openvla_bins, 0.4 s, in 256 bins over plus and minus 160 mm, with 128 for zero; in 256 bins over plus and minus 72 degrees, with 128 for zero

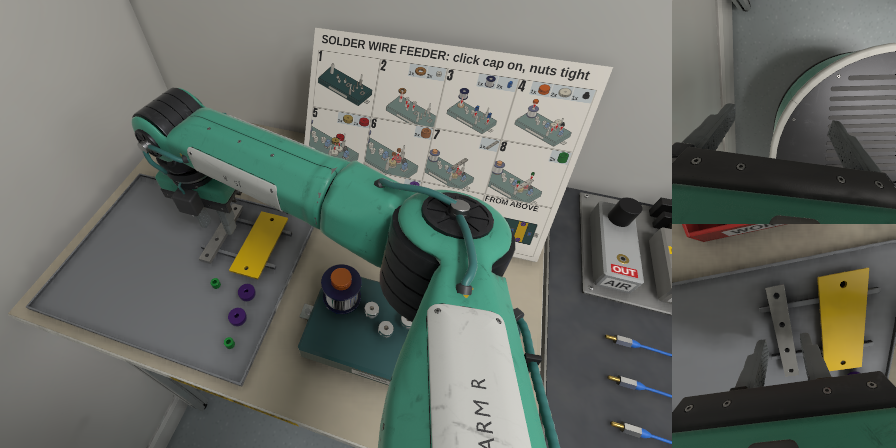R -201 -2 669, 3 59 81, 95 23 -21, 38. L -407 589 827, 8 47 88, 91 32 -25, 110. Camera 1434, -3 -60 -80

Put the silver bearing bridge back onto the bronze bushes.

129 129 128 128 128 128 87 128 128 128 128 128 128 255
